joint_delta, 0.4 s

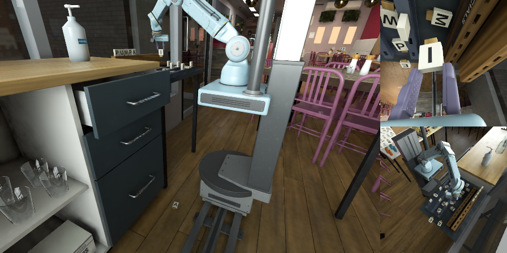R joints -7 48 -41 75 2 59 21, 677 -216 949, 15 -34 -93, 91 42 -1, 31. Torso joints 454. Base. Camera -127 988 982, 37 -83 -42, -91 -42 3

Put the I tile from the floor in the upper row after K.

R570496676395489488201490 B500500500
